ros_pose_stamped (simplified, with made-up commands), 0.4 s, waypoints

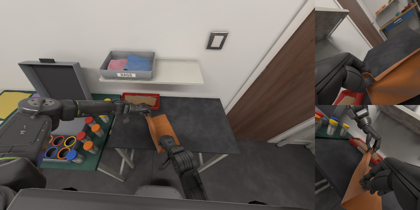R 349 -1 106, 15 23 -96, 93 30 22, 0, tips 11 39 105, 19 44 106, 1 42 107, -10 38 102, -23 40 92. L 531 82 104, 7 -40 -91, -39 83 -39, 0, tips 14 -38 102, 19 -45 105, 4 -44 104, -11 -41 102, -23 -42 91. Base. Camera 129 6 709, 63 4 -78, 6 -100 0
right_pose: {position: {x: 0.3488, y: -0.0011, z: 0.1059}, orientation: {x: -0.575, y: -0.806, z: -0.140, w: 0.007}}
right_gripper: {position: 0.0000}
right_thumb: {thumb_x: 0.0112, thumb_y: 0.0393, thumb_z: 0.1045}
right_index: {index_x: 0.0192, index_y: 0.0436, index_z: 0.1060}
right_middle: {middle_x: 0.0010, middle_y: 0.0421, middle_z: 0.1073}
right_ring: {ring_x: -0.0100, ring_y: 0.0385, ring_z: 0.1025}
right_little: {little_x: -0.0228, little_y: 0.0396, little_z: 0.0918}
left_pose: {position: {x: 0.5315, y: 0.0823, z: 0.1042}, orientation: {x: 0.205, y: -0.957, z: 0.206, w: 0.006}}
left_gripper: {position: 0.0000}
left_thumb: {thumb_x: 0.0138, thumb_y: -0.0375, thumb_z: 0.1020}
left_index: {index_x: 0.0191, index_y: -0.0454, index_z: 0.1047}
left_middle: {middle_x: 0.0040, middle_y: -0.0439, middle_z: 0.1038}
left_ring: {ring_x: -0.0108, ring_y: -0.0405, ring_z: 0.1022}
left_little: {little_x: -0.0227, little_y: -0.0421, little_z: 0.0913}
base: {forward: 0.0000, left: 0.0000, turn_left: 0.000}

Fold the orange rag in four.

right_pose: {position: {x: 0.3585, y: -0.0176, z: 0.1021}, orientation: {x: -0.693, y: -0.707, z: -0.138, w: 0.035}}
right_thumb: {thumb_x: 0.0151, thumb_y: 0.0634, thumb_z: 0.0930}
right_index: {index_x: 0.0158, index_y: 0.0272, index_z: 0.0984}
right_middle: {middle_x: 0.0037, middle_y: 0.0319, middle_z: 0.1021}
right_ring: {ring_x: -0.0100, ring_y: 0.0386, ring_z: 0.1025}
right_little: {little_x: -0.0227, little_y: 0.0396, little_z: 0.0918}
left_pose: {position: {x: 0.5427, y: 0.0679, z: 0.0999}, orientation: {x: 0.237, y: -0.956, z: 0.171, w: 0.026}}
left_thumb: {thumb_x: 0.0148, thumb_y: -0.0508, thumb_z: 0.0952}
left_index: {index_x: 0.0165, index_y: -0.0353, index_z: 0.1004}
left_middle: {middle_x: 0.0041, middle_y: -0.0400, middle_z: 0.1019}
left_ring: {ring_x: -0.0108, ring_y: -0.0404, ring_z: 0.1023}
left_little: {little_x: -0.0227, little_y: -0.0427, little_z: 0.0914}
base: {forward: -0.0001, left: 0.0000, turn_left: 0.000}
